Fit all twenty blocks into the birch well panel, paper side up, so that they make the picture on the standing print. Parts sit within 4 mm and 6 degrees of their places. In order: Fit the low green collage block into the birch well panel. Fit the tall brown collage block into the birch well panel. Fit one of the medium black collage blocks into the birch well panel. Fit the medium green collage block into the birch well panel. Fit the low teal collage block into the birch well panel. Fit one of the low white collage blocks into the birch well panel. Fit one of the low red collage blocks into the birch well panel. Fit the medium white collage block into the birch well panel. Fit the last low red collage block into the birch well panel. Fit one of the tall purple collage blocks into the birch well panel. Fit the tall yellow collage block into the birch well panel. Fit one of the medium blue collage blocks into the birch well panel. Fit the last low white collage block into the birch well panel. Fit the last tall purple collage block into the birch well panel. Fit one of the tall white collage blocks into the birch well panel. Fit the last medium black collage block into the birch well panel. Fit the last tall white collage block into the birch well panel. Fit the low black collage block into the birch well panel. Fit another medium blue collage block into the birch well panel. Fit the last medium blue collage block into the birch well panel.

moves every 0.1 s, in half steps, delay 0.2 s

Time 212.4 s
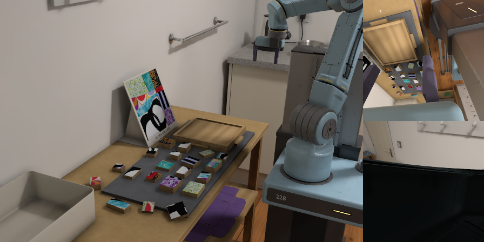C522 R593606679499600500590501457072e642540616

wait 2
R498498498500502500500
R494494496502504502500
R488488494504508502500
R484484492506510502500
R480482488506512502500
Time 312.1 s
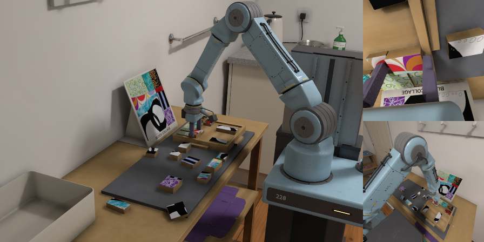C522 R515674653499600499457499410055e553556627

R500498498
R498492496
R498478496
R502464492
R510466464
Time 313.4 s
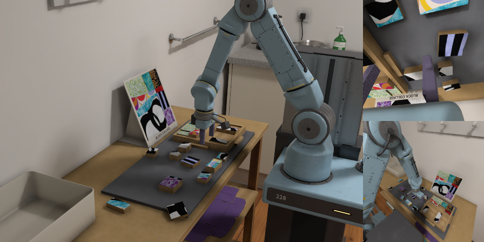C522 R524667616500600500454500411072e557542604

R517528426
R510532456
R504528482
R500516496
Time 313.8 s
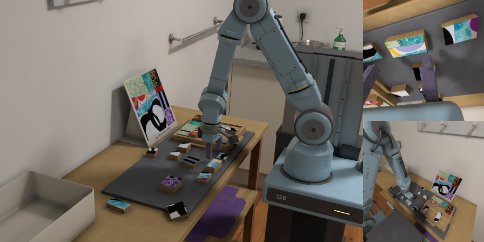C522 R529672596500600500452500412072e552542591

hold
R500500500
hold
R500502500
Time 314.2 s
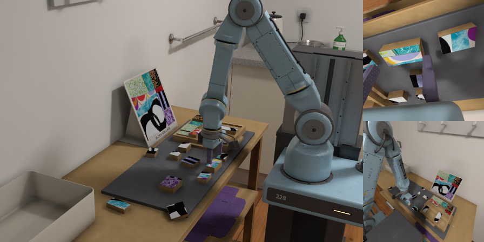C522 R529674595500600499452499412072e550544591

R502512500
R502522500
R500524500
R500520500
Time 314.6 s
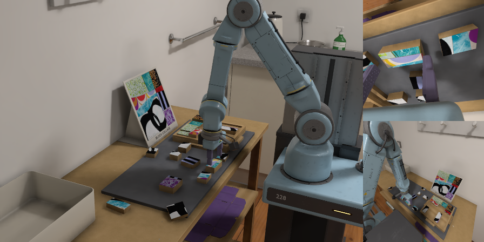C522 R530676595500600499452499412072e547546592

R498512500
R500504500500500500490
hold
R500500500
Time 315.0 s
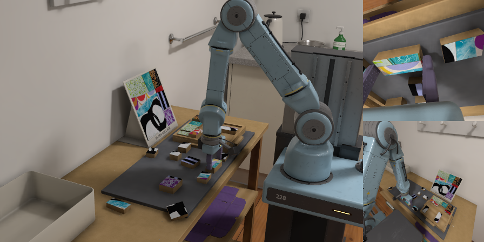C522 R529679595500600499452499412071e544548593

hold
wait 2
R500500500500502500490
hold
hold
